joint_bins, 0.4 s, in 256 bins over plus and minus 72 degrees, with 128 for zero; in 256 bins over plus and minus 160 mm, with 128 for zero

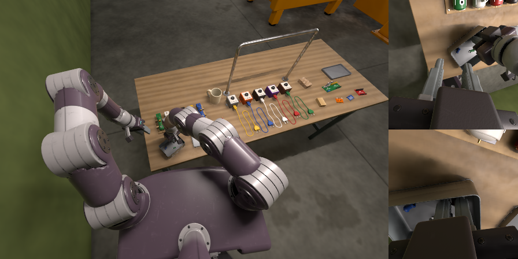R joints -34 85 22 43 0 31 -4, 448 71 18, -1 0 -100, 61 -79 0, 11. L joints 14 36 38 89 50 25 -67, 433 210 195, 7 -31 -95, -11 -95 30, 32. Torso joints 900. Camera 8 -6 957, 47 -6 -88, -12 -99 0

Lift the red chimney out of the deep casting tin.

128 128 128 128 128 128 129 62 128 128 128 128 128 128 128 87 128
